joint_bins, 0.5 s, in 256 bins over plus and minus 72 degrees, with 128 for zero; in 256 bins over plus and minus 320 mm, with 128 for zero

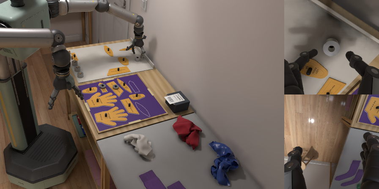R joints 138 47 -131 111 -77 28 85, 491 -301 339, -1 0 -100, 50 87 0, 126, tips 0 -75 145, 23 74 147, 0 74 147, -23 74 147. L joints 86 56 -124 40 -59 22 -119, 523 685 65, 3 7 -100, 93 -36 0, 61, tips 0 41 145, 23 -102 129, 0 -38 147, -23 -100 132. Torso joints 794. Base. Camera 1064 -1123 1197, -19 75 -63, 94 32 10

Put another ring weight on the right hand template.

128 128 128 128 128 128 128 255 128 128 128 128 128 128 128 128 128 128 128 128 120 125 129 122 133 131 130 94 128 125 128 128 128 128 128 131 128 128 128 128 128 128 128 128
